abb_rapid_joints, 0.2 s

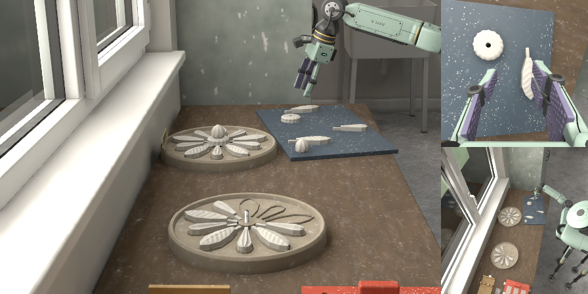R joints 81 96 -76 78 -85 86 -33, 745 -388 99, 34 2 -94, 49 -85 16, 50. Torso joints 618. Base. Camera 269 1576 582, 34 -89 -31, -94 -35 -3
MoveAbsJ [80.8,96.1,-75.7,78.0,-85.3,85.7,-33.0], vmax, fine, tool0;
g_MoveTo 49.7;
Set_torso [618.3];
Set_base [0.0,0.0,0.0];

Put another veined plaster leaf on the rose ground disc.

MoveAbsJ [75.4,94.1,-75.4,58.9,-80.3,90.8,-51.5], vmax, fine, tool0;
Set_base [0.0,0.1,0.0];
